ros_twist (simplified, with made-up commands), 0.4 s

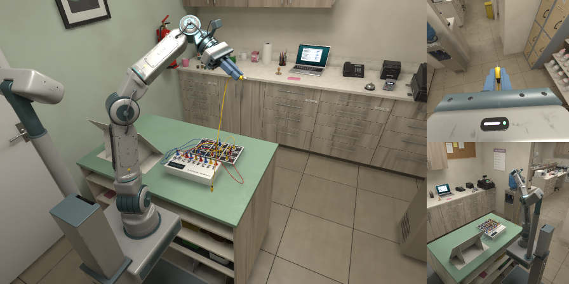R 362 -325 689, -11 -81 -57, -99 13 0, 11. Base. Camera -372 -651 996, 70 42 -58, 47 -88 -6

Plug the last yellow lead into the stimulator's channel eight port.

twist: {linear: {x: 0.000, y: 0.000, z: 0.000}, angular: {x: 0.00, y: 0.00, z: 0.00}}
gripper: {position: 0.000}
cmd_vel: {linear: {x: 0.000, y: 0.000}, angular: {z: 0.000}}
